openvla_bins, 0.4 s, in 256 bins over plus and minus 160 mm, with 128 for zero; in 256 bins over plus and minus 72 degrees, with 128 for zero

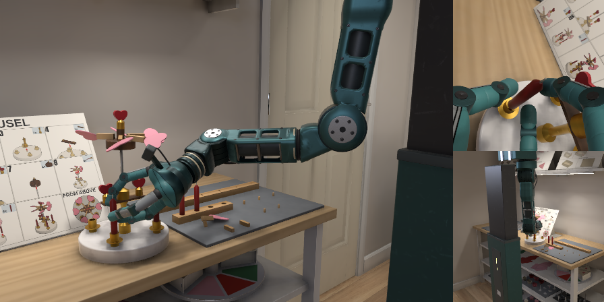R -216 118 783, -87 49 -2, -14 -21 97, 26, tips 0 -22 153, 18 11 152, -18 11 152. Base. Camera 1162, 0 -98 -18

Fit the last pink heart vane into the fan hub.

167 129 122 128 128 128 47 128 128 128 128 128 128 128 128 128 128 128 128
